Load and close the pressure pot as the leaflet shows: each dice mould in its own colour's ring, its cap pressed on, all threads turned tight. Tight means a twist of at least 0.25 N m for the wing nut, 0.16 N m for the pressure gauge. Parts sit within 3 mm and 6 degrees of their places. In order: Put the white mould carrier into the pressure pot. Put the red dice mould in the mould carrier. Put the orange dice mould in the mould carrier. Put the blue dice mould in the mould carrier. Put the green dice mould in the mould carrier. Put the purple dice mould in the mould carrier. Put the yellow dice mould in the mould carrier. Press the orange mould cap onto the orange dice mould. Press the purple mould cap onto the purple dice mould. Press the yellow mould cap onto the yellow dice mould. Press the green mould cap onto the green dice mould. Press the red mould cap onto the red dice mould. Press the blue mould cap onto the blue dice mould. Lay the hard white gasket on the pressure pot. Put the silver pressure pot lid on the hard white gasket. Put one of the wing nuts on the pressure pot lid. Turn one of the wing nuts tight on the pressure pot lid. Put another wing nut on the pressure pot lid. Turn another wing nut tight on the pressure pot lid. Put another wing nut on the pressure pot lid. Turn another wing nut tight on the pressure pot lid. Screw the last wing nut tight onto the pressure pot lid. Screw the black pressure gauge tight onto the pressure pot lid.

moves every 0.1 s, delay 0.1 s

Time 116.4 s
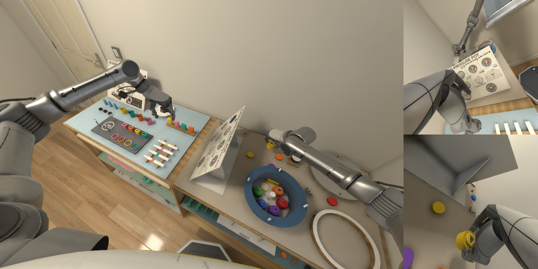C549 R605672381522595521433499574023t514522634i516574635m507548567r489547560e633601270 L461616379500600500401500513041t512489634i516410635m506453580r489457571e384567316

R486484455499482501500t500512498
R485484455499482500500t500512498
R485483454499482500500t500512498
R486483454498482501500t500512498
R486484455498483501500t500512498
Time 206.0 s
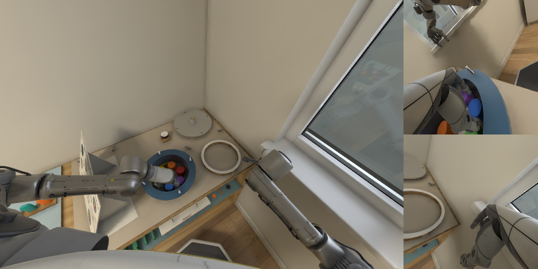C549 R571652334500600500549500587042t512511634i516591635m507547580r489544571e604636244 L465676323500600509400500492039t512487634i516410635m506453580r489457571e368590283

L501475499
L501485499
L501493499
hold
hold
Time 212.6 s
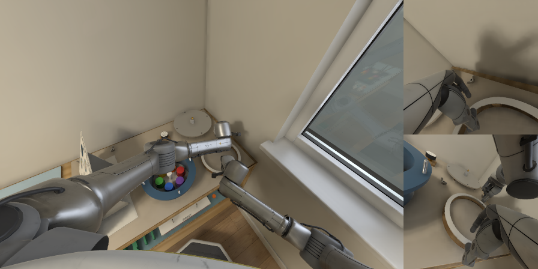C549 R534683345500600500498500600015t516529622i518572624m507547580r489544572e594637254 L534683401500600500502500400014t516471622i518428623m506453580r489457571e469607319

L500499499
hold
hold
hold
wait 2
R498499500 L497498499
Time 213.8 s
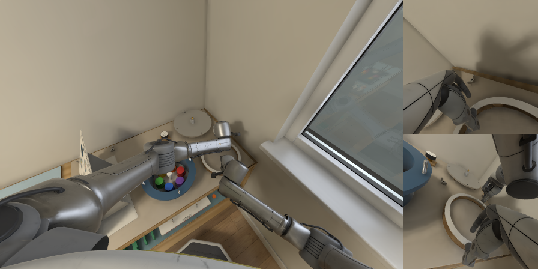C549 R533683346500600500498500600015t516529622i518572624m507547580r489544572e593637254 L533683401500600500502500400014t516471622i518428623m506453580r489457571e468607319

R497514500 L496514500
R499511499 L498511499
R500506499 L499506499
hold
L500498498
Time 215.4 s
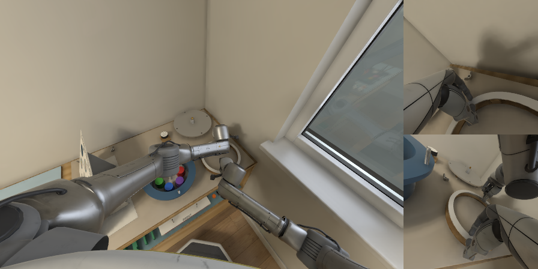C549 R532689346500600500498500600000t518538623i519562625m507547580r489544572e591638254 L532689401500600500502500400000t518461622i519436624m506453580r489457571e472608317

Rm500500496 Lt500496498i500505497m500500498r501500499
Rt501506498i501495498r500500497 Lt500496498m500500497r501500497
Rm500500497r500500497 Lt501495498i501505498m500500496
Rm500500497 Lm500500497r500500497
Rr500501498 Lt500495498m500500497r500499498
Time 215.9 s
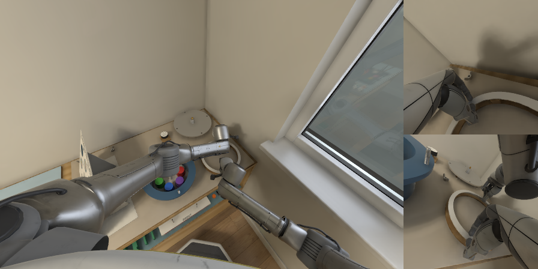C549 R532689346500600500498500600000t518539622i519561624m507547575r489544567e591638254 L532689401500600500502500400000t518461622i519438623m507453577r490457568e472608317

Lr500499498
Lt500495498m500499498
R499498499 L499497499
R499487499 L499485499
R499472499 L499471499
R499459499e508494512 L498459499
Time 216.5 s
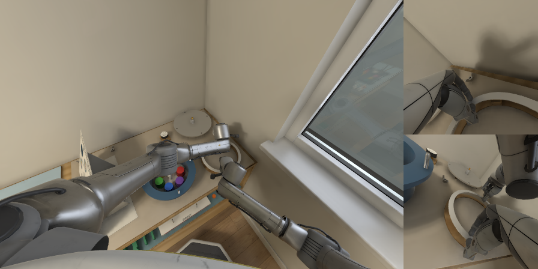C549 R532685346500600500498500600000t518539623i519562624m507547574r489545566e591638254 L532685401500600500502500400000t518461622i519438623m507452573r490456566e470608317

R499451499 L498450498
R499447499 L499446499e482483517
R499448500 L499449499
R499459500 L499459499
R499470500 L499470499
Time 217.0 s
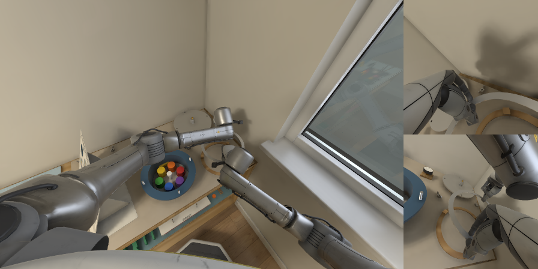C549 R532659346500600501498499600000t518539623i519561624m507547574r489545566e594634260 L532659401501600501502501400000t518461622i519438623m507452573r490456566e458602325

R500484499 L500484499
R500494499 L500494499
hold
hold
Lt501494498i500503500r499500499
B499499506
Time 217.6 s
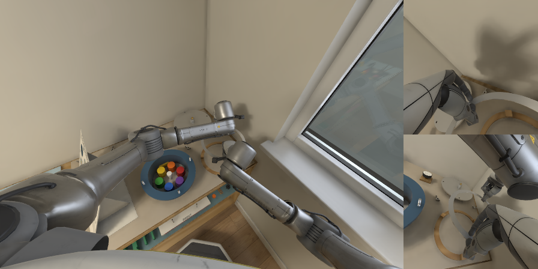C549 R532654346500600500498500600000t518539623i519561624m507547574r489545566e594633263 L532654401500600500502500400000t518461622i519438623m507452573r490456566e457600327

R499499499 B497496518
L499498498 B496493530
B494491541
B492489552
B491486561
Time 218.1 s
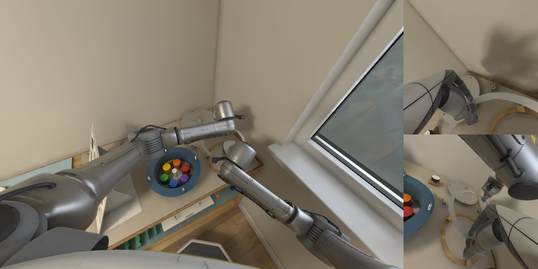C549 R532654346500600500498500600000t518539623i519561624m507547574r489545566e594633263 L532654401500600500502500400000t518461623i519438624m507452573r489456565e457600326

B491485567
B490484573
B490483576
B490483576
B490483574
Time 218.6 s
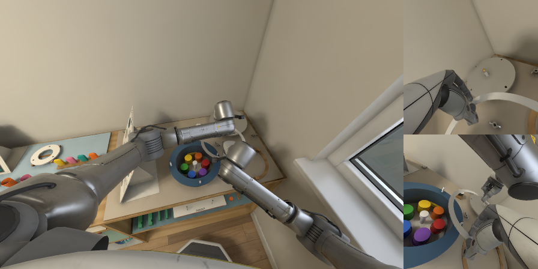C549 R532654346500600500498500600000t518539623i519561624m507547574r489545566e594633263 L532654401500600500502500400000t518461623i519438624m507452573r489456565e457600326

B490484571
B490486566
B492488558
B493489548
B494491538
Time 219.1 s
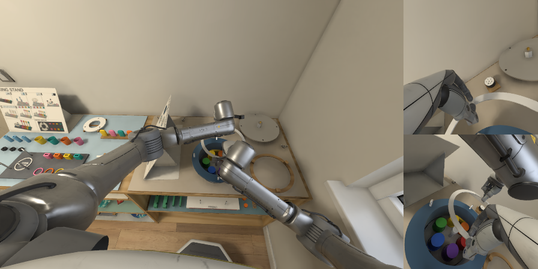C549 R532654346500600500498500600000t518539623i519561624m507547574r489545566e594633264 L532654401500600500502500400000t518461623i519438624m507452573r489456565e457600327

R500500499500499500500 B496494526
R500499499 B499497513
hold
hold
Rt501506498i500497499m500500499r500500499
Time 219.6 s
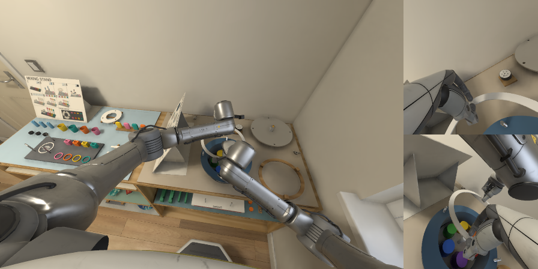C549 R532654346500600500497500600000t518539623i519561624m507547574r489545566e594633264 L532654401500600500502500400000t518461623i519438624m507452573r489456565e457600327

hold
hold
hold
hold
R499497499 L499497499
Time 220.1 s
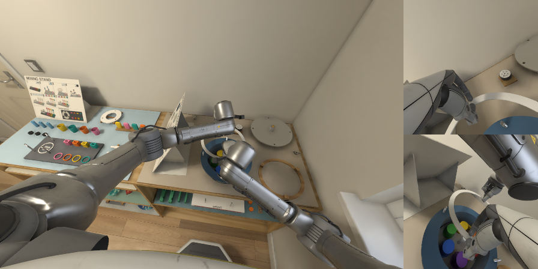C549 R532654346500600500497500600000t518539623i519561624m507547573r489545565e594633264 L532654401500600500502500400000t518461623i519438624m507452573r489456565e457600327

R499487499 L499487499
R500478497 L500478497
R505483488500498500500 L501482487500498500500
R510495477500496500500 L502494477500496500500
R513512470500496500500 L505511470500496500500
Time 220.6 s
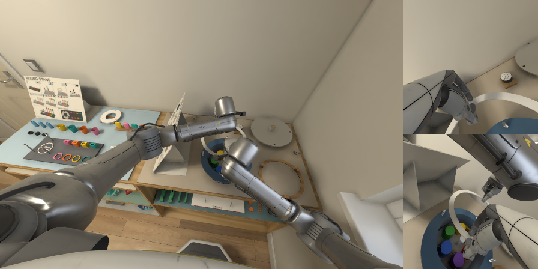C549 R533647344500600500496500600000t518539623i519562624m507547573r489545565e595633264 L532647399501600500503500400000t518461623i519438624m507452573r489456565e456599327

R514524469500495500500 L506523468499496501500
R512524475500496500500 L505524474499496501500e505514489
R508517483499498499500 L503517482500497500500e504508493
R503509492499499499500t501507497i501495498 L500509491
R500503498500499500500
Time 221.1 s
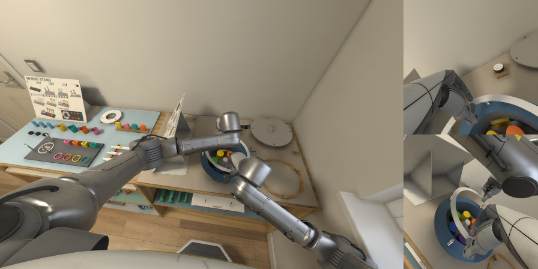C549 R539657331500600500489500599000t518539623i519562624m507547573r489545565e603634249 L535657386500600501511501401000t518461623i519438624m507452573r489456565e456607322

R498500499t501509496i501493497m500500498r500501499 L499500499499500500500
hold
Rt500505499i501494497m500501497r500501497 Lt501492497i501505499
Rt500504499i501494497 Lt500495499i501506497m500500499r500499499
Rt500498502i500500501m499499510r500498508 Lt499503502i499499501m500500501r500500501
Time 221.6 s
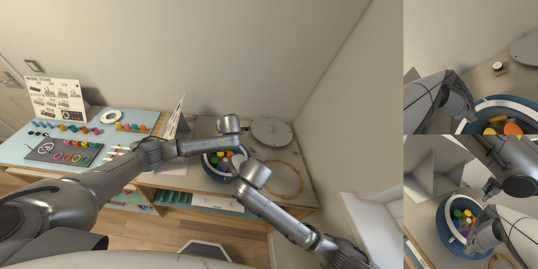C549 R540658330500600500488500599000t519545620i520557622m507548570r489546563e604634247 L535658385500600500511500401000t519456621i519441623m507453573r489456565e456607321

Rt500501502i500498502 Lt500501502i500502501m500500507r501501507
Lt500501501i500500501
Rt500501500i500497499m500501502 Lt500496499i501505498m500500504r500500503
Rt501504498i501495497m500501498r500500498 Lt501492497i502508496m500500497r500500497
Rm500500497r500500497 Lt501491496i502509495
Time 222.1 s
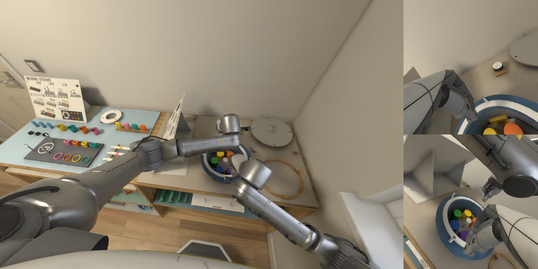C549 R540658330500600500488500599000t519544623i519557625m506546580r489544571e604634247 L535658385500600500511500401000t519456622i520442624m507453579r489456571e457607321

Rm500500496r500500497 Lt500498499i500502499m500500497r500500497
Rt500504499m500500497r500500497 Lm500500497r500500497
R499500499t500503499r500501498 Lt500499500i500501499
R499502500t500498500i500502499m500500501r500501500 L498501500t499504500i499497500m500501500r500500501
R498504500t498489500i498511500m500500502r500500503 L498504500t498511500i498489500m500500502r500500504
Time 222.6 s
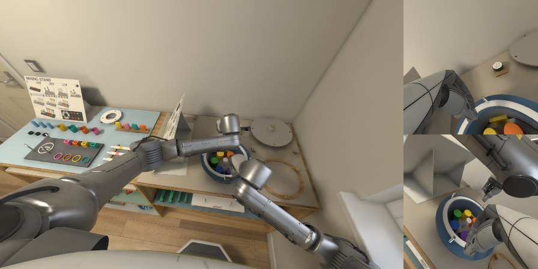C549 R540658330500600500488500599000t519545622i520557624m507547575r489544566e604634247 L535658385500600500511500401000t519455622i520443624m507453574r489456565e457607321

R497506500t498485500i498515500m500500502r500499505 L497506500t498515500i498486500r500500506
R498507501i498513500m500500502 L497507501i498489500m500500502
R498507501i499506500m500500502 L497507501m500500502
R498508500m500500502 L498508500m500500504
R499509499m500500502 L499508500
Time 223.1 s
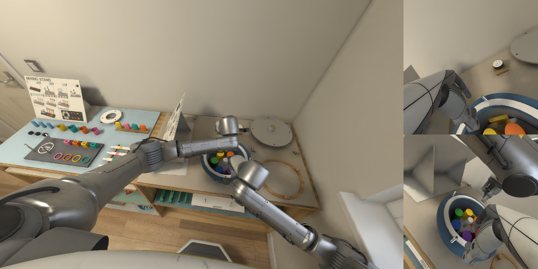C549 R539661331500600500488500599014t516530622i518573624m507547578r489544571e603635247 L534661386500600500511500401014t516471622i518428624m507453577r489456571e456608321

R499509499 L499508499
R499508499 L499509499
R500508499 L499508499
R500508499 L499508499
R499507499 L499507499
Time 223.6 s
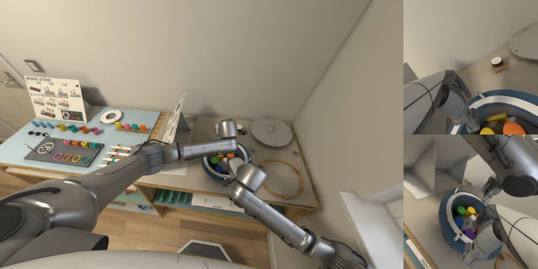C549 R539667331500600500488500599015t516529622i517573624m507547580r489544571e603636245 L534667387500600500511500401014t516471622i517427624m507453580r489456572e457610319

R499506499 L499506499
R499505499 L499504499
R499503499 L499503499
R499502499
hold
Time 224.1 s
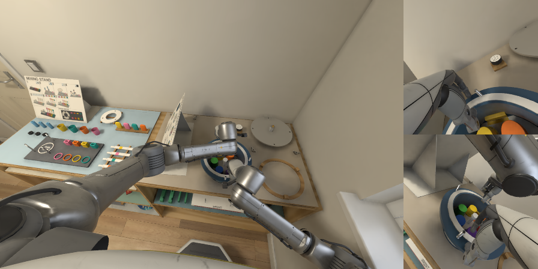C549 R539670331500600500488500599015t516529622i517573624m507547580r489544571e602636244 L534670387500600500511500401014t516471622i518427623m507453580r489456572e458611318

hold
Rt500501501i500497500 L499501499t500498500i500502500
Rt501504501i501495500 Lt501496500i501504500
Ri501495500
Rt501504501i501494500 Lt500496501i500504501
Rt501504500i501495500 Lt501496500i500504501
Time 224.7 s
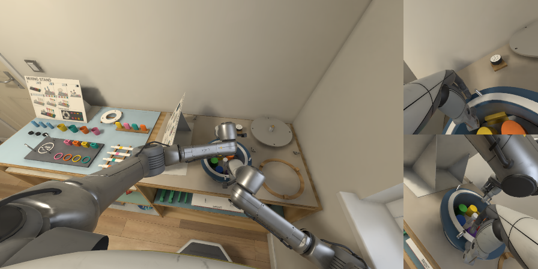C549 R539670332500600500488500599010t517532622i518569624m507547580r489544571e602636244 L534670387500600500511500401010t517468622i518430623m507453580r489456572e458611318

Rt501505500i501494500 Lt501495500
Ri500494500 Lt500499500i500504501
Rt501504501i500497500 Li500504501
Rt500501501i499501500 Li500504500
Rt500502499i500496498m500500499r500500499 Li500505500
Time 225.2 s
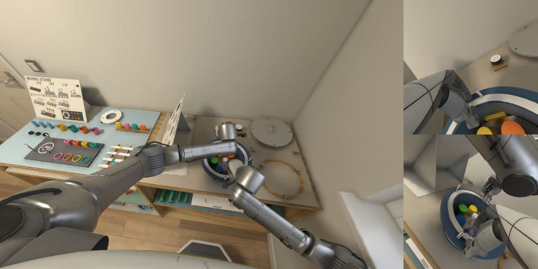C549 R539670332500600500488500599001t517537622i519562624m507547580r489544571e602636244 L534670387500600500511500401005t517466623i519436624m507453580r489456572e458611319

Rt500504498i501493496m500500497r500500497
Rt500505498i501493497m500500496 Li500504501
Rt500505499r500500497 Lt500498499i500499500
Rt500505499m500500497r500500497 Lt500495498i500502499r500500499
Rt500505499m500500497r500500497 Lt501493498i501503498m500500497r500500497
